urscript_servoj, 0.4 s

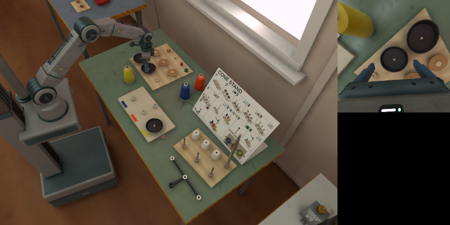R joints -16 49 -2 76 2 55 39, 662 156 73, 0 1 -100, 44 90 1, 110. Torso joints 435. Base. Camera 339 -1008 1236, 21 54 -82, 93 -37 0
servoj([-0.2711, 0.8587, -0.0338, 1.3205, 0.0399, 0.9594, 0.6764])
rq_move(0)
set_torso([0.435])
set_base([0.000, 0.000, 0.0000])

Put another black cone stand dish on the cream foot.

servoj([-0.2698, 0.8942, -0.0331, 1.3142, 0.0412, 0.9296, 0.6745])
